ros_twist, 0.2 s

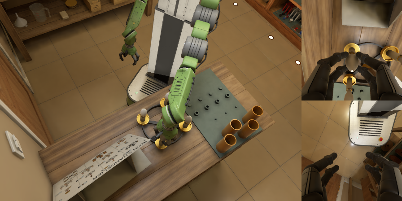R 173 -185 702, 0 0 -100, -8 100 0, 70, tips 18 -43 147, 18 43 147, -18 43 147, -18 -43 147. L 667 291 981, 0 0 -100, -38 -93 0, 17, tips 19 17 146, 18 -16 147, -18 -12 146, -18 14 146. Base. Camera 1071 334 2029, -45 -16 -88, -46 88 8

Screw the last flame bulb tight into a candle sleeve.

right_twist: {linear: {x: 0.000, y: 0.000, z: 0.000}, angular: {x: 0.00, y: 0.00, z: 0.00}}
right_gripper: {position: 0.070}
right_thumb: {thumb_x: 0.000, thumb_y: 0.000, thumb_z: 0.000}
right_index: {index_x: 0.000, index_y: 0.000, index_z: 0.000}
right_middle: {middle_x: 0.000, middle_y: 0.000, middle_z: 0.000}
right_ring: {ring_x: 0.000, ring_y: 0.000, ring_z: 0.000}
left_twist: {linear: {x: 0.000, y: 0.000, z: 0.000}, angular: {x: 0.01, y: 0.02, z: 1.86}}
left_gripper: {position: 0.028}
left_thumb: {thumb_x: -0.005, thumb_y: 0.035, thumb_z: 0.000}
left_index: {index_x: 0.000, index_y: -0.034, index_z: -0.005}
left_middle: {middle_x: 0.000, middle_y: -0.053, middle_z: 0.001}
left_ring: {ring_x: 0.000, ring_y: 0.047, ring_z: 0.000}
cmd_vel: {linear: {x: 0.000, y: 0.000}, angular: {z: 0.00}}
